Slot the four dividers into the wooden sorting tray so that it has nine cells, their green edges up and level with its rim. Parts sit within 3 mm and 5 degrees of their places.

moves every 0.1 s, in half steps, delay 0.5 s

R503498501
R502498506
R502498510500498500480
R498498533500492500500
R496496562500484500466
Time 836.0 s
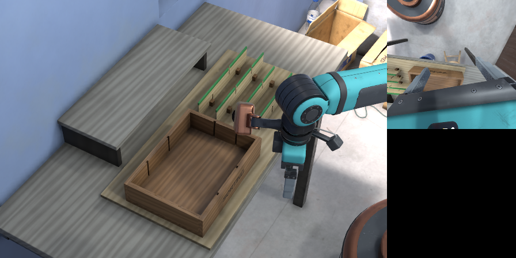C545 R555776486500600500485500401110

R490496601500474500500
R487496636500466500479
R483498664500460500500
R482498679500456500480
R480498684501454502500
R481498686501452502500
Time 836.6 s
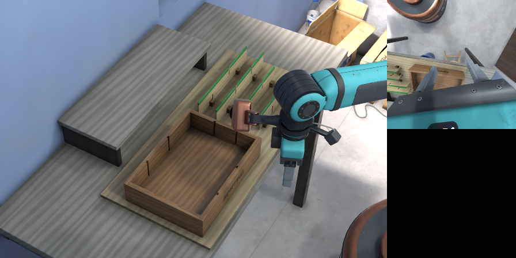C545 R554776494500600500492500400070

R482498688501452502500
R482498688503452501500
R482500688503454501500
R481502686503454501500
R479512687503454501500
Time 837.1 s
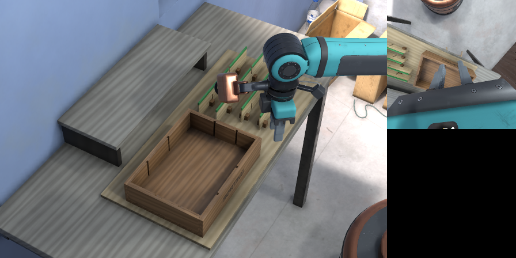C545 R549776526500600499521499402031

R479528687502452499500
R480554689502452499500
R480580689502452499500
R481602686503454501500
R480618684503454501500
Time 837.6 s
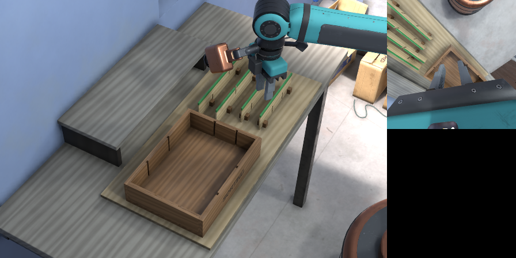C545 R545776559500600499548499412031

R482624668503458501500
R484624646502462499500
R489612610502472499500
R494594571502482499500
R498568537503490501500
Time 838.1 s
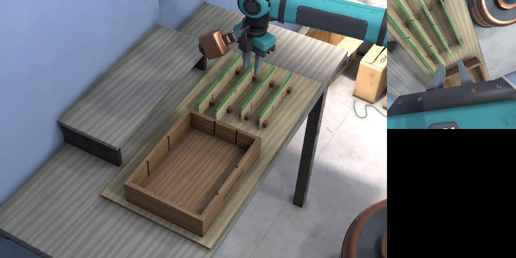C545 R539791598500600499575499434031

R500542515
hold
hold
hold
hold
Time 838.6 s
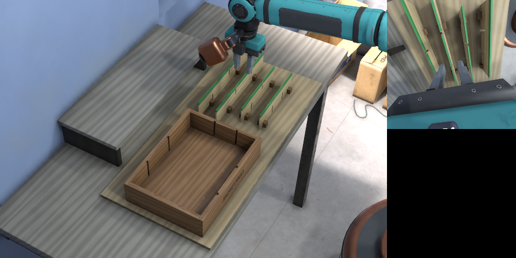C545 R537811619500600499586499448031

R501498497
hold
hold
R502496495
hold
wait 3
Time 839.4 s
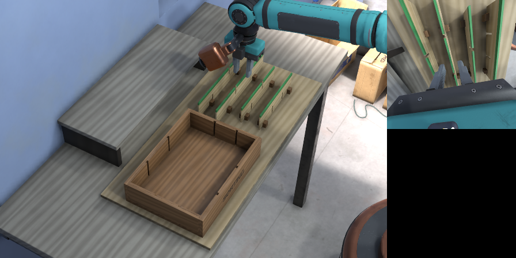C545 R537815620500600500586500450031

R501502497
R499510498
R499528496
R497548497
R499562496
R499566496
R501552497
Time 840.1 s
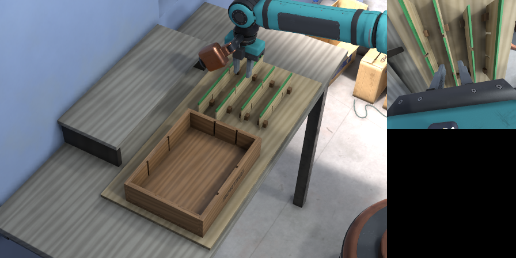C545 R537816620500600500586500450031

R501534497
R501516497
hold
hold
R502498499500500500470
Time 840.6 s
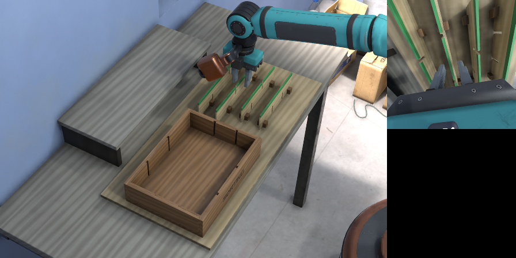C545 R536826620500600500586500450031

hold
hold
hold
hold
hold
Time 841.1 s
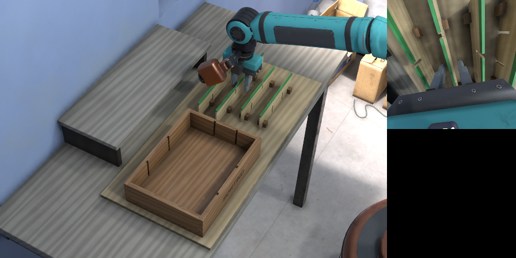C545 R536829620500600500586500450029

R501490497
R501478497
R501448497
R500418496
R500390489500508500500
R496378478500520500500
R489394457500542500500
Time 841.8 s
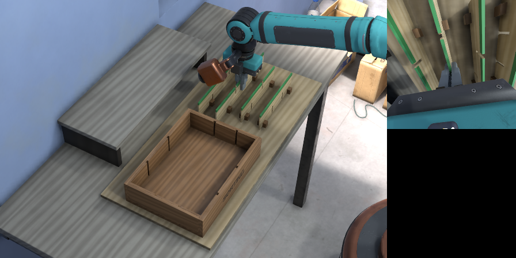C545 R536829620500600500586500450003

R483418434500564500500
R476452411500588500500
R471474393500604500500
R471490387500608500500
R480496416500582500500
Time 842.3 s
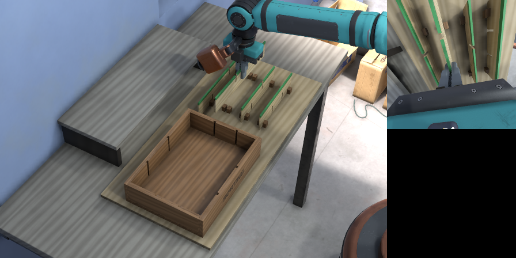C545 R535812618500600500583500445003

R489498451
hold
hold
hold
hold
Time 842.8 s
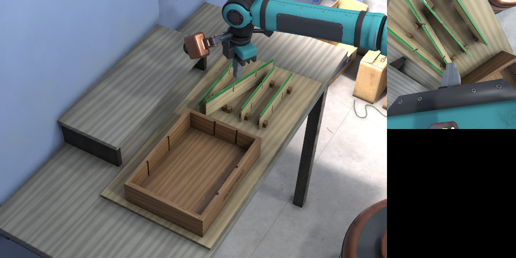C545 R530804600500600500537500407000

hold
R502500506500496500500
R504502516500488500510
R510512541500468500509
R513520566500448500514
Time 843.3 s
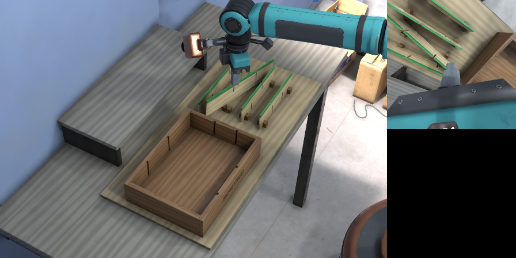C545 R530804597500600500524500403000

R517534586500432500500
R516542590501428502513
R514544574501440502500
R510540552500458500508
R506528526
R504518511
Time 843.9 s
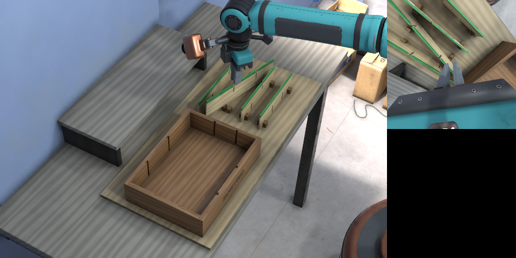C545 R531807605500600500545500411015

hold
hold
R501498497
hold
hold
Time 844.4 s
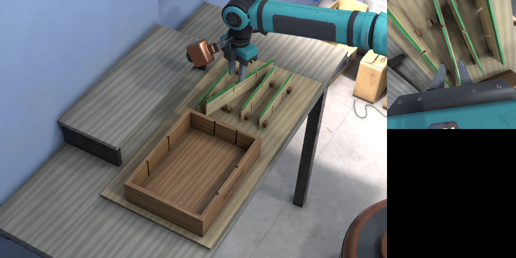C545 R532815616500600499568499427030

R504496499501498502500
R508498499498496505500
R513502501495494509500
R519510503491492510500
R519524503491492510500
R516538502
R509548501
